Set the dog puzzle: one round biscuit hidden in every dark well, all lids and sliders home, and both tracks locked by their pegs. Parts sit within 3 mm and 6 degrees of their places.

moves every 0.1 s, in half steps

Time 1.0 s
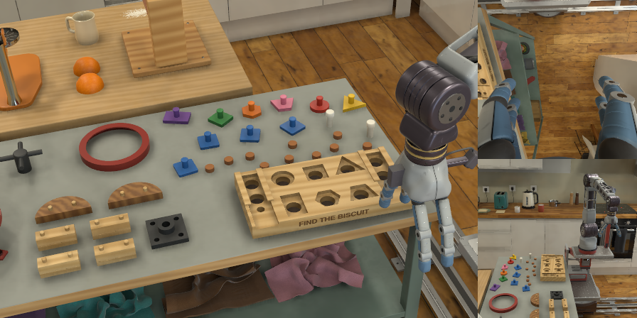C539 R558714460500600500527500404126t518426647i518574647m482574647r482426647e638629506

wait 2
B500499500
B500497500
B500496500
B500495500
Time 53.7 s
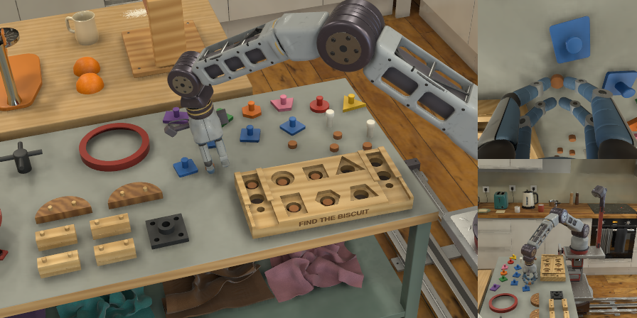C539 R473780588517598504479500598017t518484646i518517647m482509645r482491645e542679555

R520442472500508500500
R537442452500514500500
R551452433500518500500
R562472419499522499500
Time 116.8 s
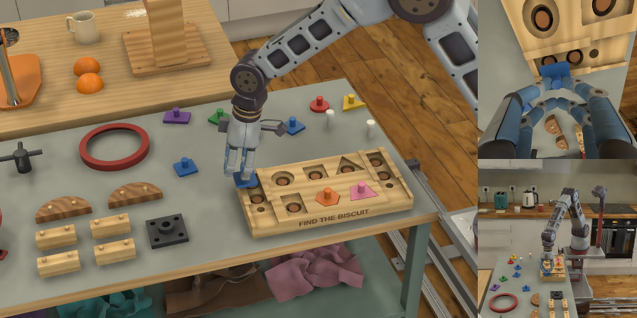C539 R486766559482598500504500400009t518487646i518512646m482505644r482494644e569647539

R543500401
R537500414
R529502431
R518506457
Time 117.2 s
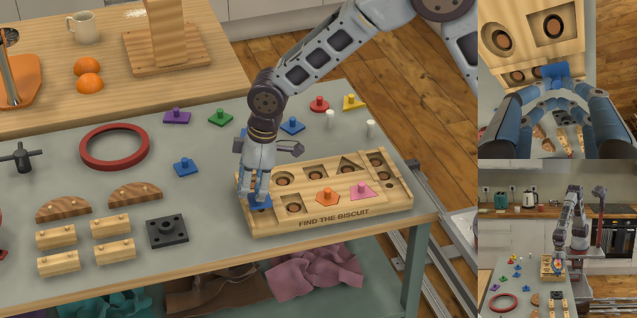C539 R493766543482598500504500400009t518487646i518512646m482505644r482494644e575642531

R511508477
R503508491
hold
R500502500
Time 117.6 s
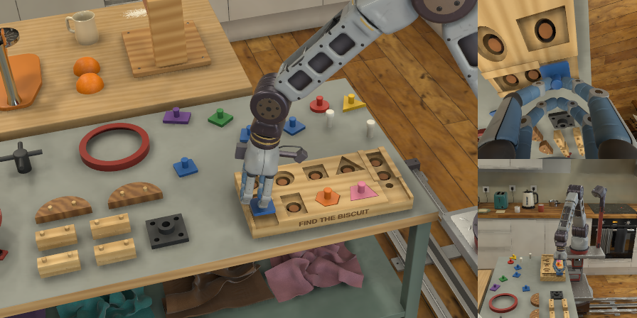C539 R494767541482598499504500400009t518487646i518512646m482505644r482494644e575642530

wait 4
R500502500
R500504497
R500508497
R500508497
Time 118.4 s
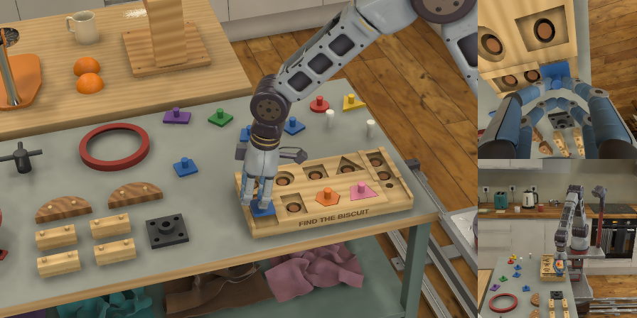C539 R494768541482598499504500400009t518487646i518512646m482505644r482494644e575642530

R500510500
R500510500
R500510500
R500510500
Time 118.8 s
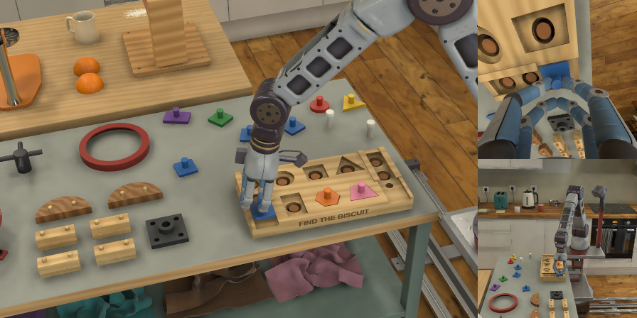C539 R494770541483598499504500400009t518487646i518512646m482505644r482494644e573643530

R500510500
R500510500
R500506500
R499504501
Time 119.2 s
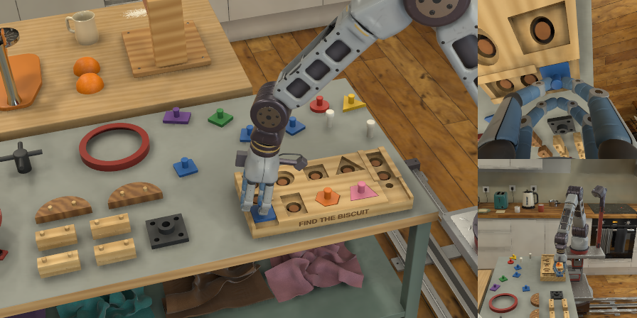C539 R494772541483598499504500400009t518487646i518512646m482505644r482494644e572644530

R499502504
R497500509
R500500508
hold
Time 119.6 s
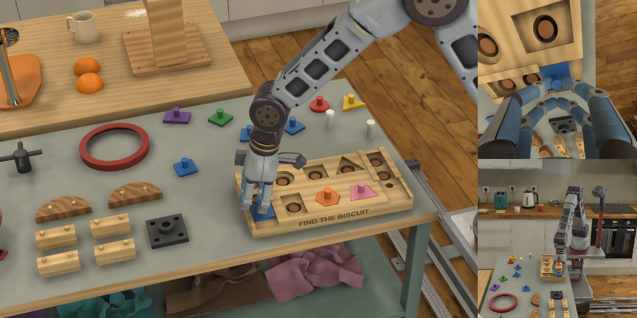C539 R494772542483598499504500400009t518487646i518512646m482505644r482494644e572644531

hold
hold
R497500503
R497500509
R495500523
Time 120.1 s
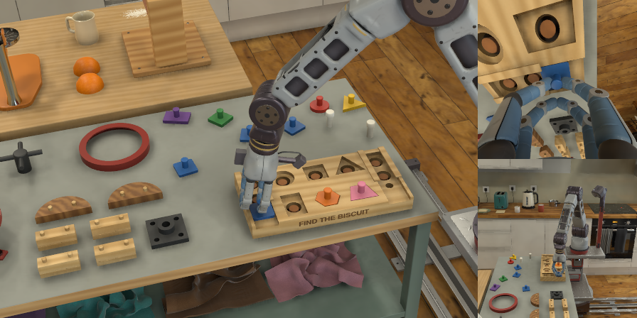C539 R493772543483598499504500400009t518487646i518512646m482505644r482494644e572644531

R493500534
R489502550
R485500560
R485500566t500513494i500482492
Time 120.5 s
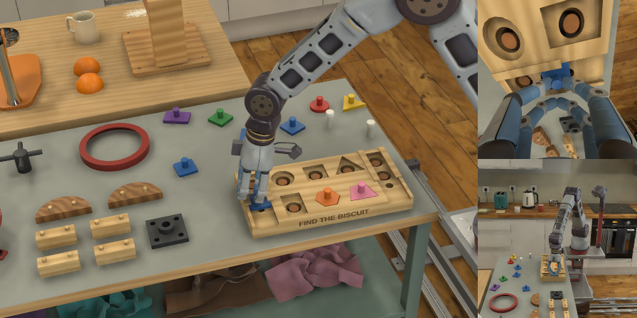C539 R491772552483598499504500400009t518487646i518512646m482505644r482494644e570646535

R485500566
R488500557
R490502546
R494500527
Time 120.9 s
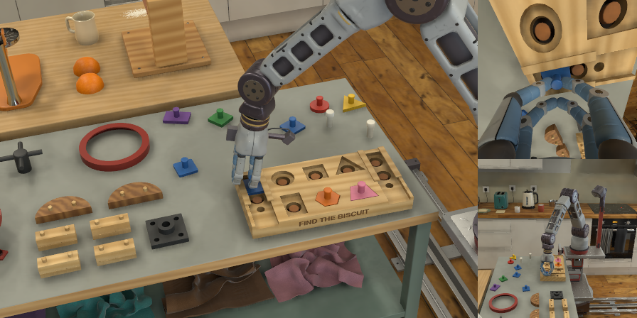C539 R489772563483598499504500400009t518487646i518512646m482505644r482494644e568648541

R498500514
hold
R499500501
hold
hold
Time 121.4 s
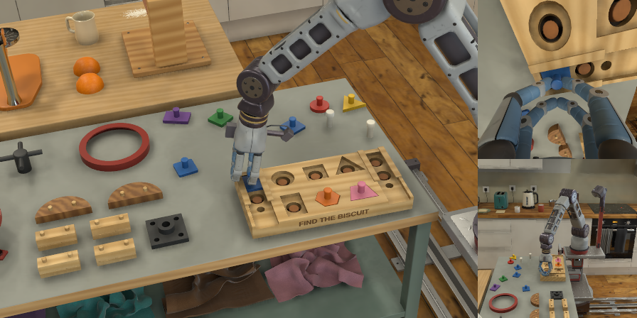C539 R488772565483598499504500400011t518486646i518513647m482506645r482493644e568649542

hold
R500502500t500506498i500491497m500494498r500505498
Rt500501500i500499500m500499500r500501500
Rt500499500i500501500m500501500r500499500
hold
Rt500499499i500500499m500501499r500499499
R500498500i500501500
R500490500t500495500i500505500m500505500r500495500
R500482500t500490501i500510500m500513502r500489502
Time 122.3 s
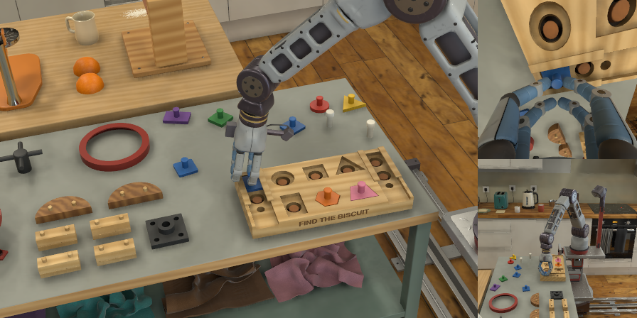C539 R488771565483598499504500400019t518482646i518517647m482509644r482489644e568648542

R500472500t500490501i500510500m500516502r500486502
R500466500t500495500r500489502
R499474501t500499500m500507501r500493501
R494490503m500504501
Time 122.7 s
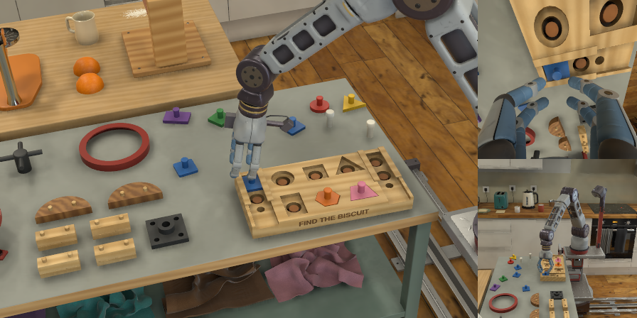C539 R488766566482598499504500400034t518475647i518525647m482523646r482477646e571646541

R482500511500498500500
R465500522500496500500
R443500537500492500500
R425502548500490500500
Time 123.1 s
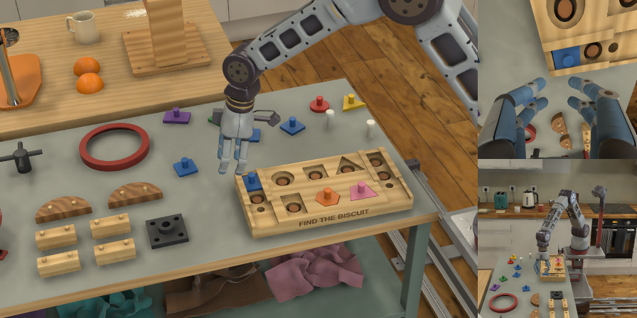C539 R479766571483598499508500400034t518475647i518525647m482525647r482476646e566650543

R411502554500488500500
R407500556500488500500
R409500557500488500500
R413502555501488501500
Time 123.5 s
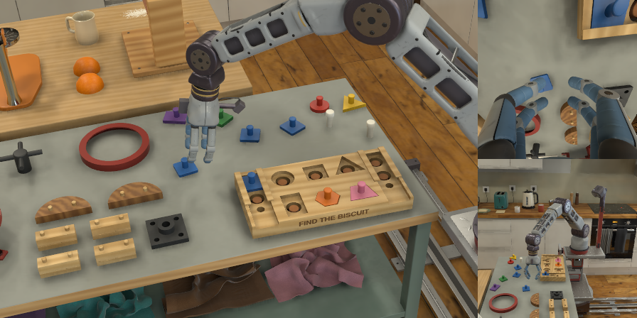C539 R461766582484599497516500401034t518475647i518525647m482525647r482476646e553663551

R424508547500490503500
R439514536500492503500
R461526524
R479534513500498500500
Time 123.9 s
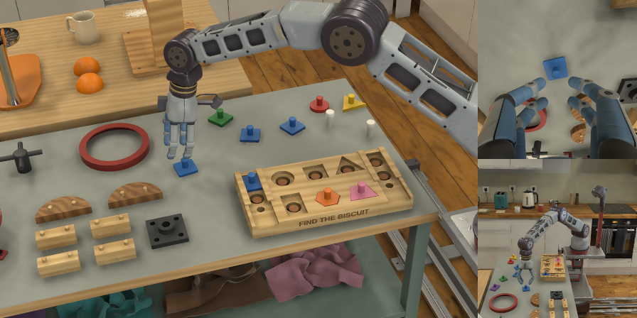C539 R450770589483599496521500402034t518475647i518525647m482525647r482476646e544677556

R492530506
R497518500
R500508500
hold
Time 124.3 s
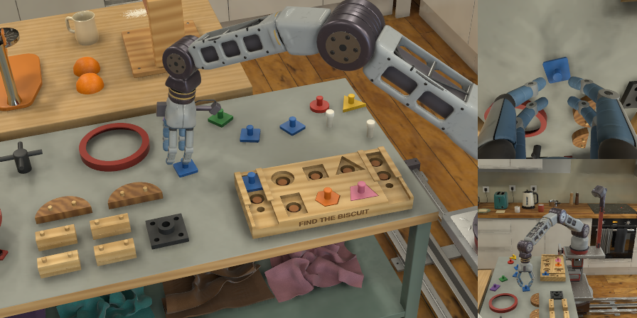C539 R449773589483599496521500402034t518475647i518525647m482525647r482476646e543680557

hold
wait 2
R500514500t500503500i500496500m500496500r500503501
R500526500t500505500i500495500m500495500r500504501
R499532499t500505500i500495500m500494500r500505500
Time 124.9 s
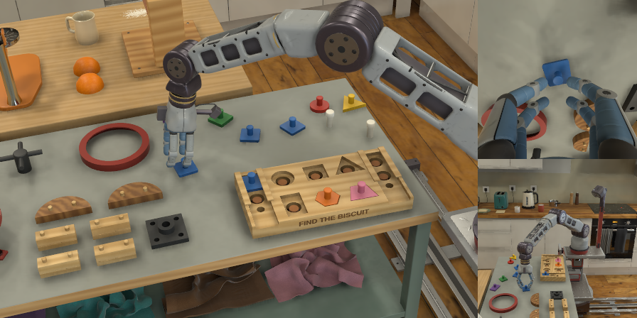C539 R449777589483599496521500402027t518479647i518522647m482521647r482478647e542681557

R499522499t500505500i500495500m500494500r500506500
R500514500t500505500i500495500m500494500r500506500
Rt500505500i500495500m500494500r500505500
Rt500505500i500495500m500494500r500506500
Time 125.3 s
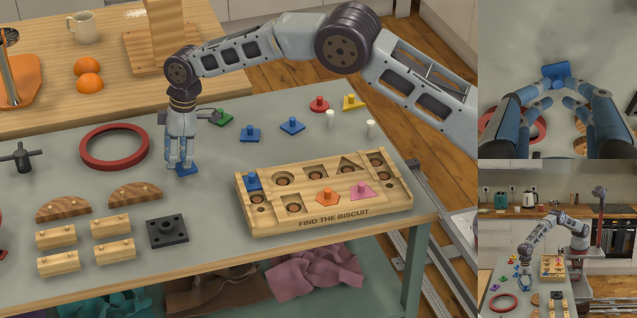C539 R449779589483598496521500402015t518485647i518516647m482515647r482485647e541683557

Rt500505500i500495500m500494500r500506500
Rt500503500i500494500
Rt500504498i500493497m500494497r500506497
Rt500508496i500487494m500489494r500511494
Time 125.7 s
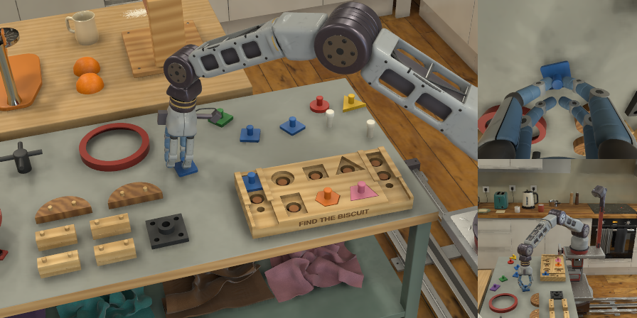C539 R449779589483598496521500402011t518486647i518514647m482508645r482492645e541682557

R501494499t500513494i500482491m500485492r500515492
R503484497r500512494
R511462488i500482492m500488494r500512494
R522446477500502500500
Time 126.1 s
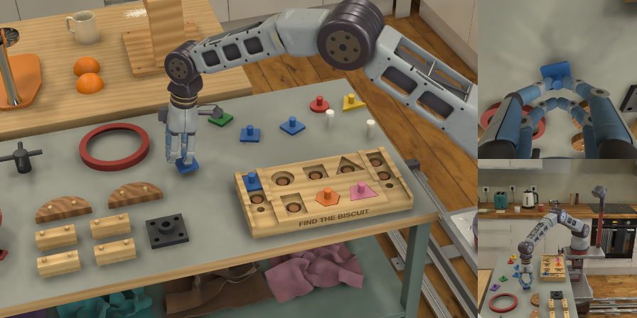C539 R451774588483598496521500402010t518487646i518513646m482505644r482494644e543680557

R538440456500506500500
R553454440500508500500
R565472427500508500500
R572490422500508500500
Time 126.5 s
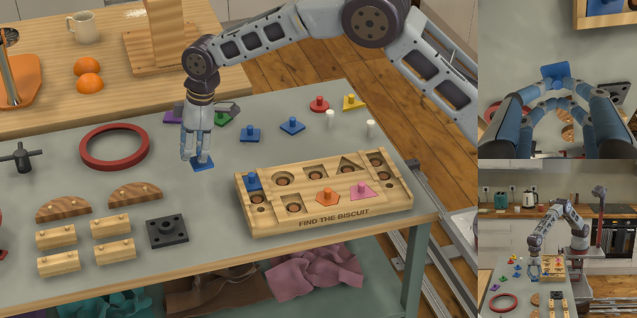C539 R462766575482598497515500401010t518487646i518513646m482505644r482494644e552664549

R574498418499508499500
R575500420500508497500
R574500418500508497500
R574500418500508500500
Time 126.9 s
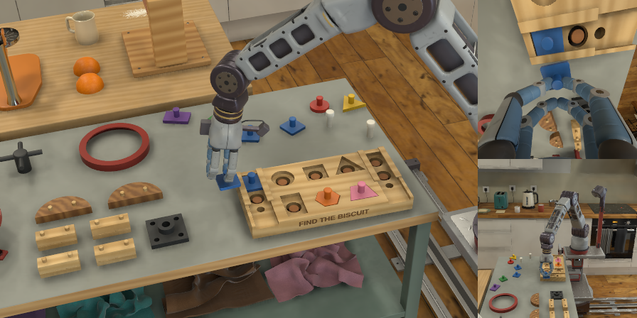C539 R477766559483598498510500400009t518487646i518513646m482505644r482494644e563652540

R574498421500508500500
R571498424499508499500
R561502434499508499500
R548504446499506499500
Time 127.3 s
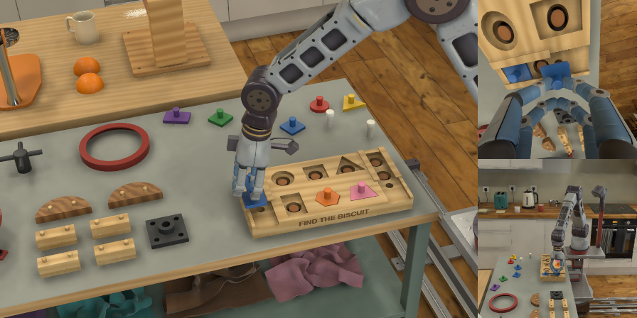C539 R491766544482598499504500400009t518487646i518513646m482505644r482494644e573643532

R530506465
R515508484
R505508494
hold
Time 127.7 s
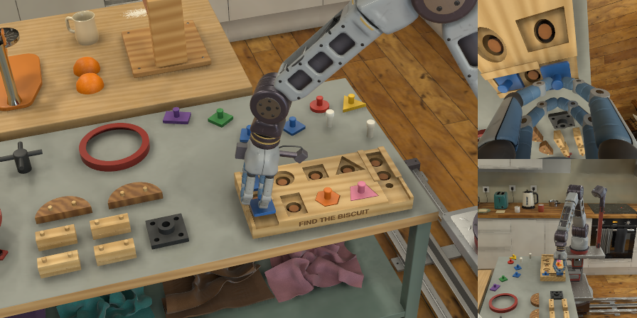C539 R494767541483598499503500400009t518487646i518513646m482505644r482494644e575642530

hold
hold
R499500501500502500500
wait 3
R500502500
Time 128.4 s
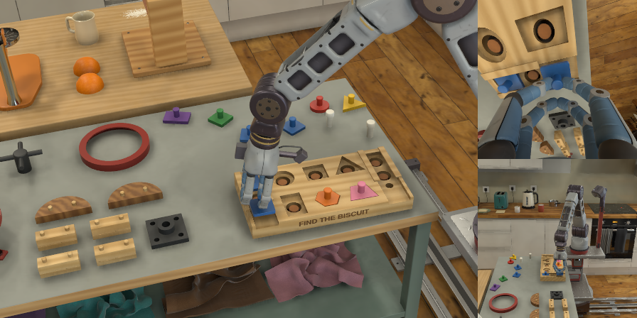C539 R494767541483598499502500400009t518487646i518513646m482505644r482494644e575642530

R500504500500498500500
R500506500
R500508500
R500510500
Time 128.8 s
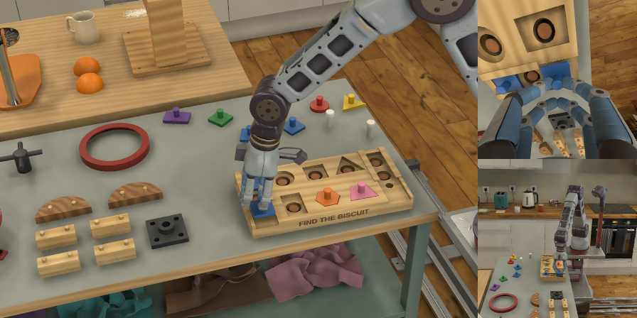C539 R494769541483598499503500400009t518487646i518513646m482505644r482494644e574643530

R500510500
R500510500
R500510500
R500510500
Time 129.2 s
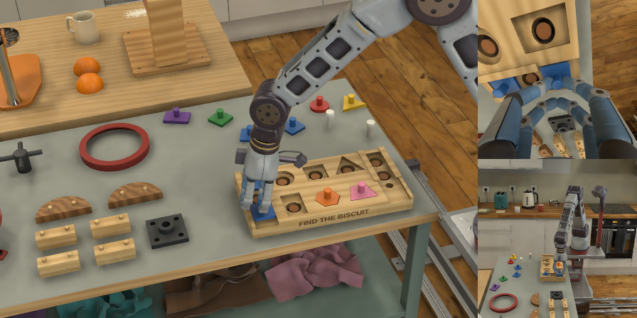C539 R494771541483599499503500400009t518487646i518513646m482505644r482494644e573643530

R500508500
R500506500
hold
R499502504
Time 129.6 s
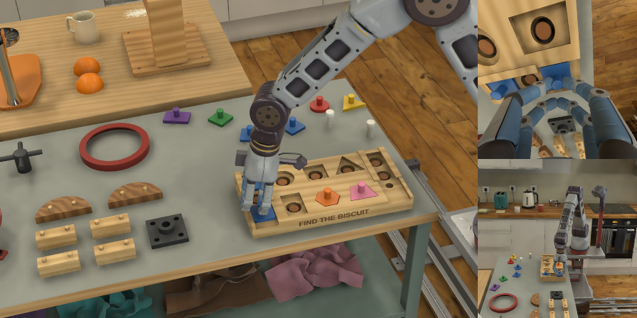C539 R494772541483598499503500400009t518487646i518513646m482505644r482494644e572644530

R499500510
R499500510
hold
hold
hold
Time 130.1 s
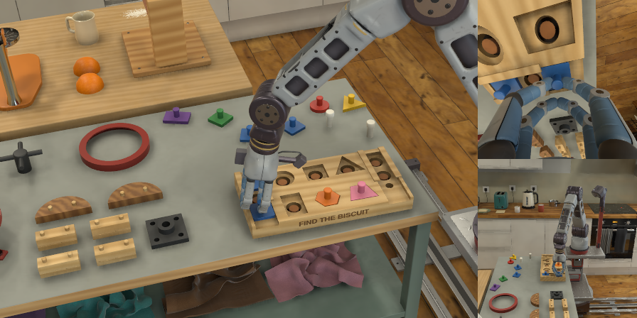C539 R494772542483598499503500400009t518487646i518513646m482505644r482494644e572644531

R499500504
R498500511
R494500524
R491500539
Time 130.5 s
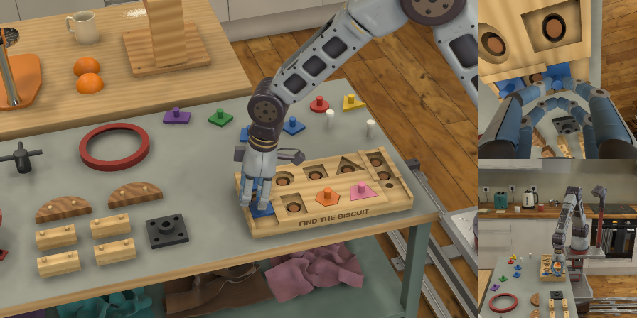C539 R493772546483599499503500400009t518487646i518513646m482505644r482494644e572644532

R490500546
R490500543
R493500531
R495500520
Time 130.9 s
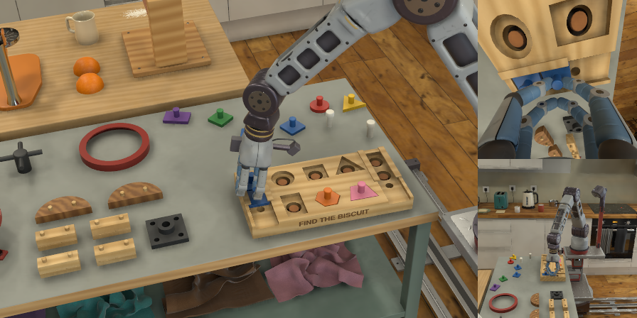C539 R491772553483599499503499400009t518487646i518513646m482505644r482494644e570646536

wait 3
R500502500t500510496i500487495m500491496r500509496
Rt500503499i500495499m500497499r500503499
Rt500499500i500501500m500501500r500499500
hold
Rt500499500m500501500r500499500
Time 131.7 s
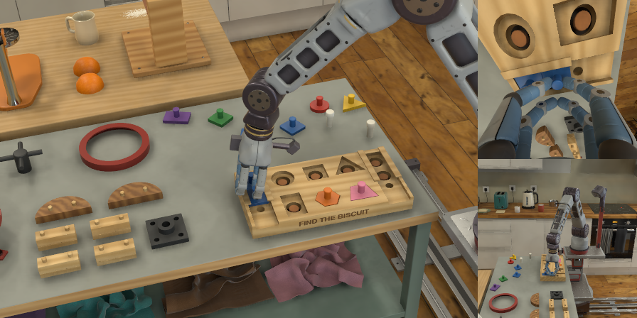C539 R491772554483599499503500400013t518486646i518515647m482507644r482492644e570646536

R500498500t500499500i500501500
R500490500t500497500i500503500m500503500r500497500
R500482500t500493500i500507500m500510501r500491501
R499468501t500491500i500509500m500514502r500486502
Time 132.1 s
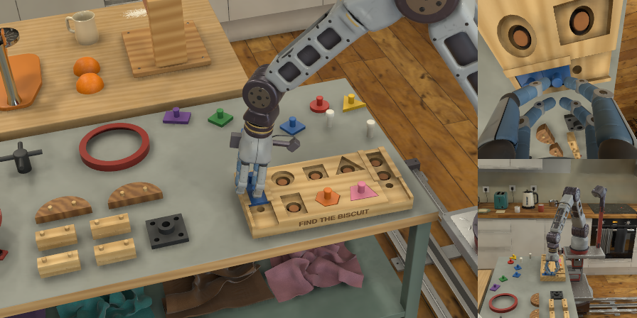C539 R491770554483599499503500400023t518481647i518519647m482513645r482487645e571645536

R497462506t500493500m500513502r500487502
R489468520500504503500m500509501r500491501
R480486536502506504500
R468496561500510506500m500503500
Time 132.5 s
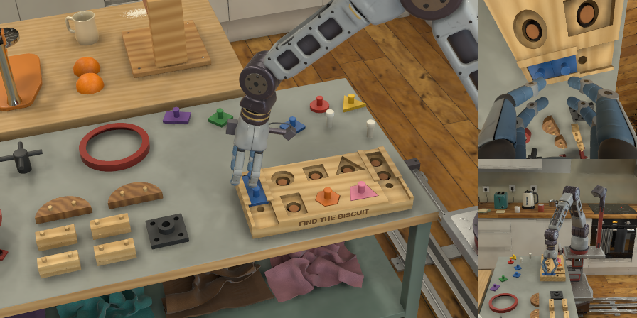C539 R488764559481598500501500400033t518475647i518525647m482524646r482476646e573644537

R457498578500512508500r500499500
R451498591500516511500r500499500
R448500594502516513500
R448500597502516513500
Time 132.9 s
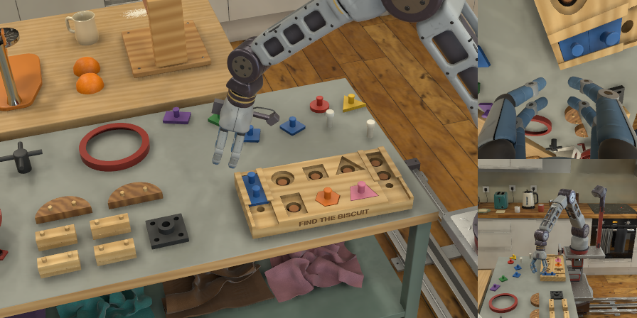C539 R478764578474596502490500401033t518475647i518525647m482525646r482475646e568649545

R450500595502516510500
R451498597502516510500
R450500595503516511500
R450500595505518513500
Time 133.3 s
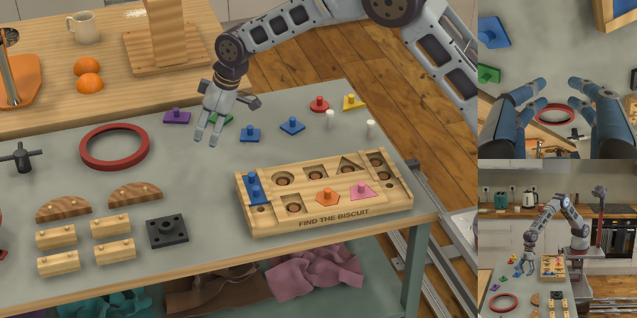C539 R467764597468594507479500402033t518475647i518525647m482525646r482475646e562657554

R448500594505518513500
R448498597503516511500
R450500595503516511500
R450500595503516511500
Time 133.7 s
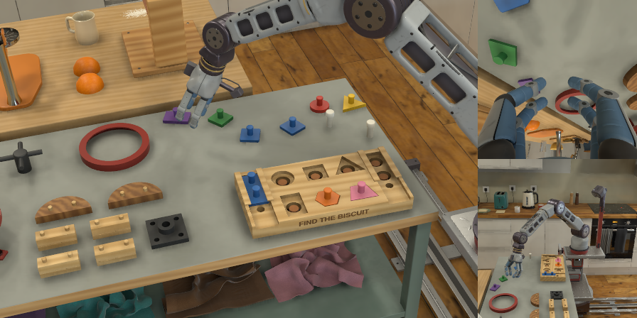C539 R456764617462592513467499406034t518475647i518525647m482525646r482475646e556667563

R450500595505516513500
R450500595506516511500
R452500589506516511500
R459506576505514510500
